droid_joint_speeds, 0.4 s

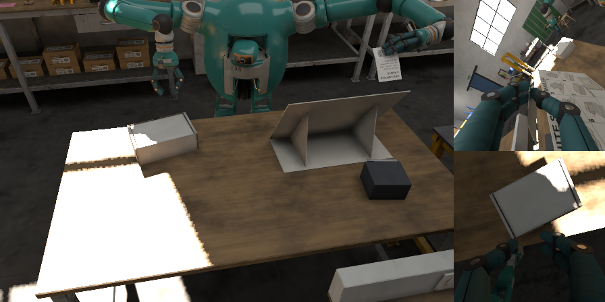R joints 83 94 -56 128 -83 85 -34, 393 -303 191, 21 -1 -98, -1 -100 1, 35, tips 0 -27 145, 12 26 147, -12 26 147. L joints 72 106 -67 73 10 81 121, 462 432 380, 38 -91 -13, -53 -10 -84, 0, tips 0 8 145, 12 -5 145, -12 -5 147. Torso joints 471. Base. Camera 1550 -74 902, -75 -1 -66, -1 100 0

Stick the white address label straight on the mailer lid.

[0.00, 0.00, 0.00, 0.00, 0.00, 0.00, 0.00, 0.71, 0.000, 0.000, 0.000, 0.000, 0.000, 0.000, 0.000, 0.000, 0.000, 0.00, 0.00, 0.00, 0.01, 0.00, 0.00, 0.00, 1.00, 0.000, 0.000, 0.000, 0.000, 0.000, 0.000, 0.000, 0.000, 0.000, 0.000, -0.073, -0.170, 0.192]
